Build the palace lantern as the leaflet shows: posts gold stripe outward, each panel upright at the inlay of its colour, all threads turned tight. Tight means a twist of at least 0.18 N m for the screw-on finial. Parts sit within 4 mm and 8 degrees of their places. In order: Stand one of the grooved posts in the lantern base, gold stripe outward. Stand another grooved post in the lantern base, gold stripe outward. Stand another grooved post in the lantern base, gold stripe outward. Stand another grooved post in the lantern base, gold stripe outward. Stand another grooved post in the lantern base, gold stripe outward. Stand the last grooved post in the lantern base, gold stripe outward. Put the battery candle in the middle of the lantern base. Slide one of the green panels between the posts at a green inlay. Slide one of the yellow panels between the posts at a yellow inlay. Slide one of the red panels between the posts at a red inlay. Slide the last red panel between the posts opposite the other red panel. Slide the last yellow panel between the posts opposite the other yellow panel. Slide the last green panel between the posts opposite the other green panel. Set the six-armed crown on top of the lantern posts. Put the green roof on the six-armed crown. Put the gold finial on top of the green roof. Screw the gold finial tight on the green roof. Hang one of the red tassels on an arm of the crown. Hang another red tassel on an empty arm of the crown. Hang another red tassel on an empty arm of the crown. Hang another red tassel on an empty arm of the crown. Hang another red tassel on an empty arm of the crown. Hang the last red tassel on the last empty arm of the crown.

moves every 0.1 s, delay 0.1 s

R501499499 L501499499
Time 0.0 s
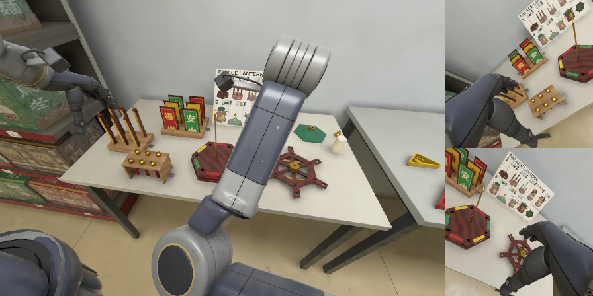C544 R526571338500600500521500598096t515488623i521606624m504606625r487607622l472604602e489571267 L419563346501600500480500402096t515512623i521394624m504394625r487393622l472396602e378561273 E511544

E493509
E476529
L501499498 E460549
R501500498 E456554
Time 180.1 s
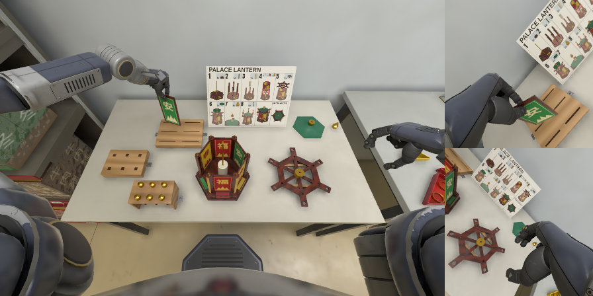C557 R607601309500600500475499597052t515513624i524580625m507580625r490541566l479539559e604607234 L448610377501600502464502407000t515459625i516445626m507455564r490458557l478458552e389542292 E500557

L524478459500512499500e489497485
L524478459500512499500e490499486
L524478459500511499500e491505488
L524477460500511499500e493504490
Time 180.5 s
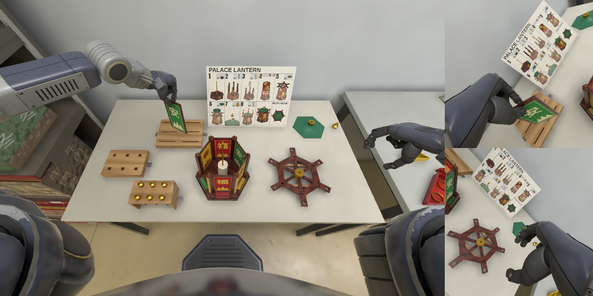C557 R607601309500600500475499597052t515513624i524580625m507580625r490541566l479539559e604607234 L459600359502600503449503414000t515459625i516445626m507455564r490458557l478458552e384541286 E500557

L524477460500511499500e495506493
L524477460500511500500e496508496
L524478459500511499500e499505498
L524478459500512499500e498510500
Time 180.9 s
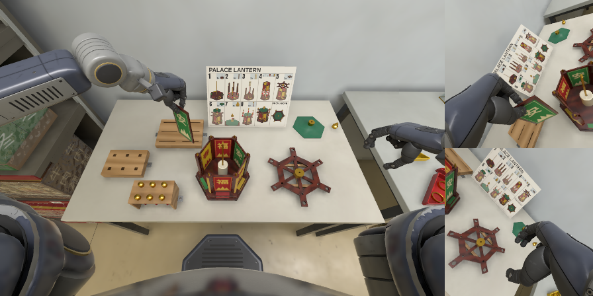C557 R607601309500600500475499597052t515513624i524580625m507580625r490541566l479539559e604607234 L469591342503600503435504424000t515459625i516445626m507455564r490458557l478458552e382543282 E500557

L524480461500513499500e501510504
L523485462500515499500e502504504
L521497464500514499500
L518509468500512500500
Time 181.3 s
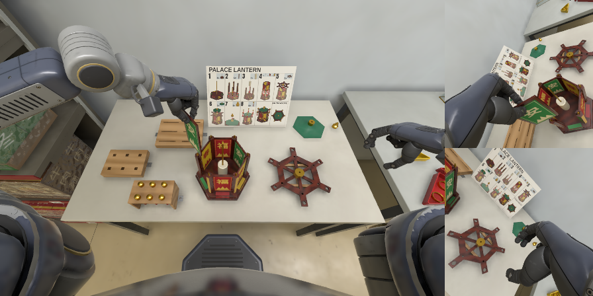C557 R607601309500600500475499597052t515513624i524580625m507580625r490541566l479539559e604607235 L479585325504600504421506439000t515459625i516445626m507455564r490458557l478458552e382545284 E500557

L512518480499508500500
L505522492499504499500
L500520498500502499500
L499514499e499506499
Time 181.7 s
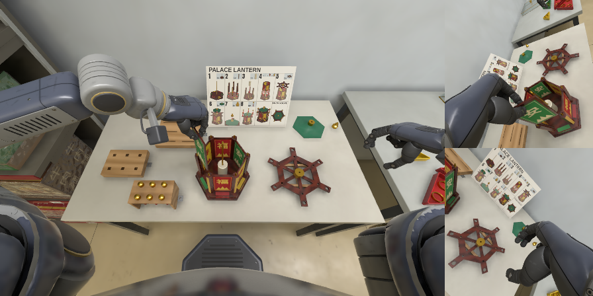C557 R607601309500600500475499597052t515513624i524580625m507580625r490541566l479539559e604607235 L483594320505600503416505446000t515459625i516445626m507455564r490458557l478458552e382551285 E500557

L499507498
hold
L500499499
hold
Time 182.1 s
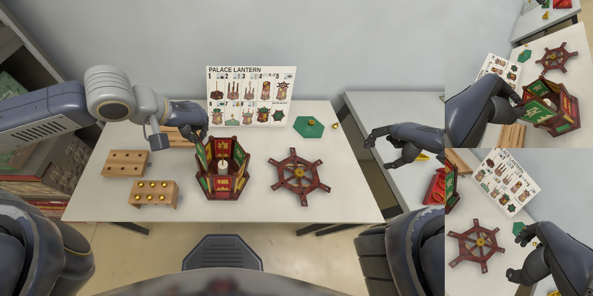C557 R607601309500600500475499597052t515513624i524580625m507580625r490541566l479539559e604607235 L483596320505600503416506446000t515459625i516445626m507455564r490458557l478458552e382551285 E500557

hold
hold
L499500498
L500501497500501500500
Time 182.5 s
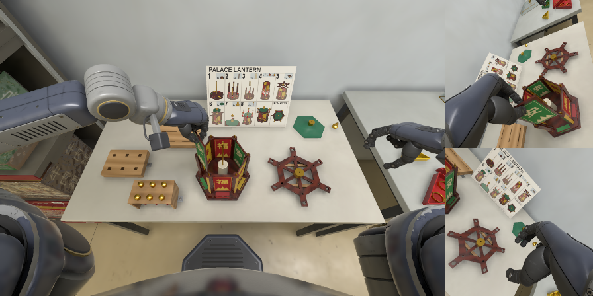C557 R607601309500600500475499597052t515513624i524580625m507580625r490541566l479539559e604607235 L483596320505600503416506446000t515459625i516445626m507455564r490458557l478458552e382551285 E500557

L500502498
L500502499
L499504499
L499505498
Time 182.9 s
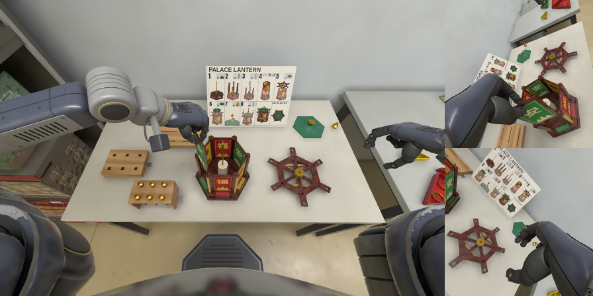C557 R607601309500600500475499597052t515513624i524580625m507580625r490541566l479539559e604607235 L483597320505600503416505447000t515459625i516445626m507455564r490458557l478458552e382552285 E500557

L499503498
hold
hold
L500511500
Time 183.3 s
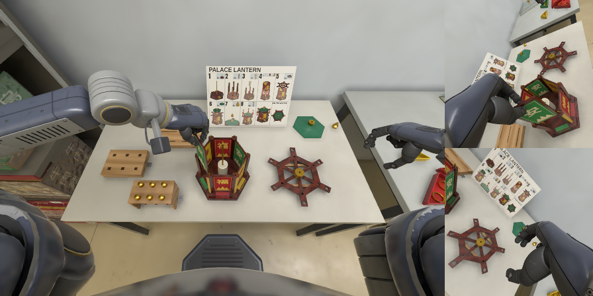C557 R607601309500600500475499597052t515513624i524580625m507580625r490541566l479539559e604607235 L483598319505600503416505447000t515459625i516445626m507455564r490458557l478458552e382553285 E500557

L500524500
L499531499e498515498
L499534499500500499500
L499535499
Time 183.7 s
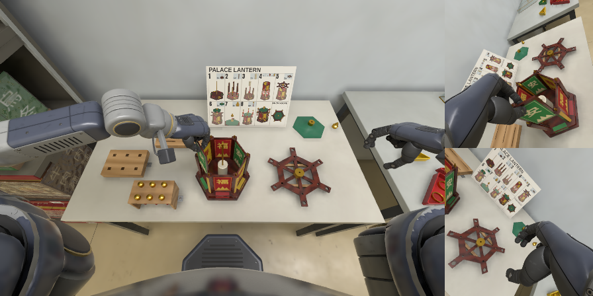C557 R607601309500600500475499597052t515513624i524580625m507580625r490541566l479539559e604607235 L483611320505600502416506447000t515459625i516445626m507455564r490458557l478458552e382560284 E500557

L499535498
L499535498
L499535499e502520496
L499532500
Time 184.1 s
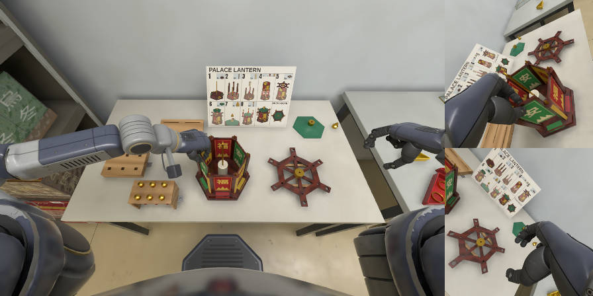C557 R607601309500600500475499597052t515513624i524580625m507580625r490541566l479539559e604607235 L483627320506600502416506447000t515459625i516445626m507455564r490458557l478458552e383570282 E500557

L499528499
L500520499
L500512499
hold
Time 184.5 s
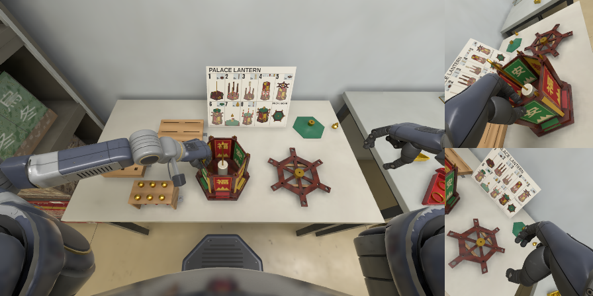C557 R607602309500600500475499597052t515513624i524580625m507580625r490541566l479539559e604607234 L483637320506600502416506447000t515459625i516445626m507455564r490458557l478458552e384576281 E500557

L499501499
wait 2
Lt501494498i501506498
Lt500498499i500502499
Lt500501500i500499500
Lt500502500i500498500
Lt500503500i499497500
Lt500504500i499496500
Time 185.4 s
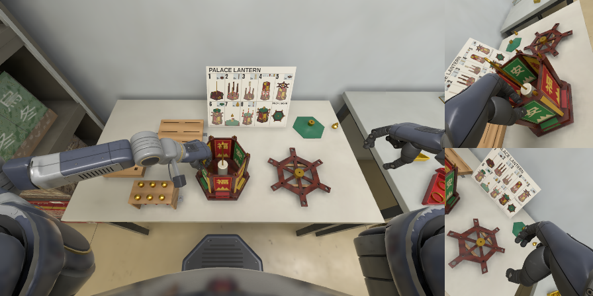C557 R607602309500600500475499597052t515513624i524580625m507580625r490541566l479539559e604607235 L482637320505600502416506447000t515461625i516443626m507455564r490458557l478458552e384577281 E500557

Lt500511500i499491500m500500502r500500503l500501502
Lt500509500i499493500m500503505r500500504l501503503
Lm500501507r500501503l501502504
Lr500500502l500500502
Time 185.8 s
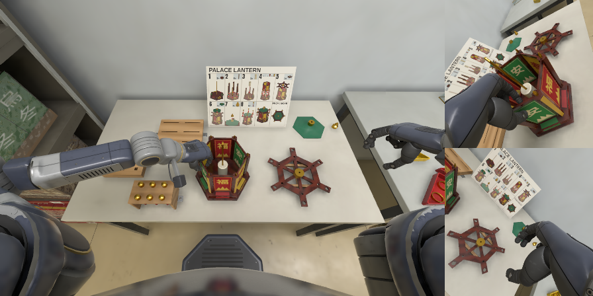C557 R607602309500600500475499597052t515513624i524580625m507580625r490541566l479539559e604607235 L482637320505600502416506447009t515471625i515435626m507457568r490459560l479461554e384577281 E500557

Lm499499504r500500502l500500502
Lr500500502l500500502
R499501499 L499498499m500500502r500500502
R495510503500496500500 L499488499m500500502r500500502l500500502
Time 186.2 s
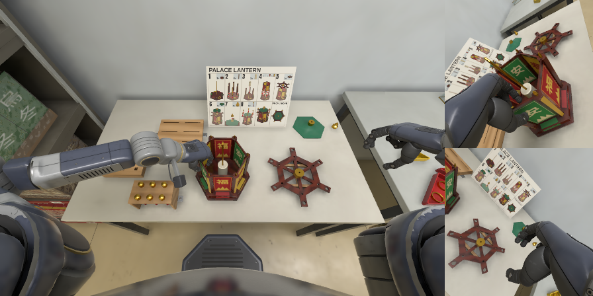C557 R607602309500600500475499597052t515513624i524580625m507580625r490541566l479539559e603607235 L482637320505600502416506447011t515472625i515434626m506457573r490459563l478461557e384576281 E500557

R491521507500492500500 L498476499r500500502
R486533511500488500500 L492466498500497500500l501500502
R483541513500485500500 L482461497500494500500r500501501e487472488
R481544514500484499500 L470464495499491500500r500501501
